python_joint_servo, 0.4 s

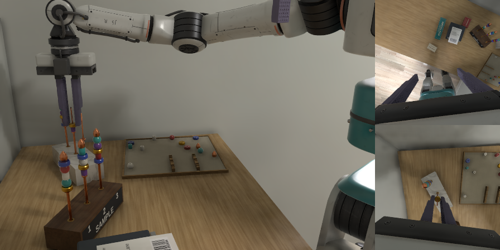R joints 52 68 -26 49 -119 101 -78, 412 -682 135, 0 0 -100, -75 66 0, 19. L joints 130 2 -92 77 -50 98 -103, 369 -51 404, 0 0 -100, 0 -100 0, 128. Torso joints 384. Base. Camera 770 158 416, -63 -71 -32, -75 66 0
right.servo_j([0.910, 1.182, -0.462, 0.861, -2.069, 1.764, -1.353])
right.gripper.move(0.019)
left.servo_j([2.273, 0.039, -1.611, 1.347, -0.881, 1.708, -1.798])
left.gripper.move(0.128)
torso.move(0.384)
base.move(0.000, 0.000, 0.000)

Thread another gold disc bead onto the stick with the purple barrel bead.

right.servo_j([0.905, 1.182, -0.462, 0.862, -2.067, 1.761, -1.352])
right.gripper.move(0.034)
